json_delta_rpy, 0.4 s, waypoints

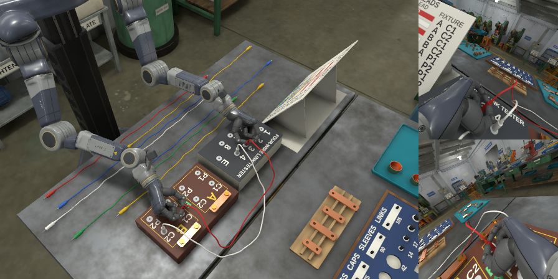R 761 -185 83, 77 47 -44, 52 -85 0, 0, tips 18 36 106, 19 57 107, 6 45 63, -10 43 55, -22 42 50. L 757 136 104, 62 -60 -52, -69 -72 0, 0, tips 18 -35 107, 19 -57 108, 6 -45 62, -11 -44 55, -22 -42 50. Base. Camera 1149 -499 1058, -42 46 -78, 74 67 -1

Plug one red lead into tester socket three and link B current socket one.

{"right": {"position": {"x": 0.0, "y": 0.0, "z": -6.0}, "thumb": {"thumb_x": 0.4, "thumb_y": 7.0, "thumb_z": -3.0}, "index": {"index_x": 1.1, "index_y": -7.4, "index_z": -4.8}, "middle": {"middle_x": 0.0, "middle_y": -0.8, "middle_z": -0.2}, "ring": {"ring_x": -0.3, "ring_y": -0.2, "ring_z": 0.2}, "little": {"little_x": -0.2, "little_y": -0.1, "little_z": 0.4}}, "left": {"position": {"x": -1.3, "y": 1.5, "z": -6.0}, "rotation": {"roll": 0.3, "pitch": 0.4, "yaw": 0.0}, "thumb": {"thumb_x": 0.7, "thumb_y": -8.3, "thumb_z": -3.4}, "index": {"index_x": 2.0, "index_y": 10.1, "index_z": -7.0}, "middle": {"middle_x": 0.0, "middle_y": 0.2, "middle_z": 0.6}, "ring": {"ring_x": 0.4, "ring_y": 0.3, "ring_z": 0.1}, "little": {"little_x": 0.3, "little_y": -0.1, "little_z": -0.2}}, "base": {"forward": 0.6, "left": -0.7, "turn_left": 0.0}}
